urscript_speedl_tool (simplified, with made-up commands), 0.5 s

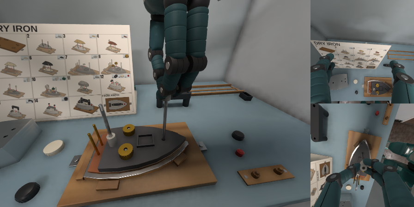R 16 60 148, 0 100 -1, 37 -1 -93, 4, tips 0 -11 145, 12 10 147, -12 10 147. L -241 -177 312, -1 86 51, 99 -6 13, 126, tips 0 75 145, 12 -74 147, -12 -74 147. Base. Head -8 32. Camera 225, 0 53 85, 100 0 0

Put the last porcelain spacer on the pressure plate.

right: speedl(in_tool([0.004, -0.003, 0.015, 0.00, 0.00, 0.00]), a=5)
right: rq_move(255)
right: set_thumb([0.000, 0.000, 0.000])
right: set_index([0.000, 0.000, 0.000])
right: set_middle([0.000, 0.000, 0.000])
left: speedl(in_tool([0.000, 0.000, 0.000, 0.00, 0.00, 0.00]), a=5)
left: rq_move(0)
left: set_thumb([0.000, 0.000, 0.000])
left: set_index([0.000, 0.000, 0.000])
left: set_middle([0.000, 0.000, 0.000])
set_base([0.000, 0.000, 0.000])
set_head([0.00, 0.00])
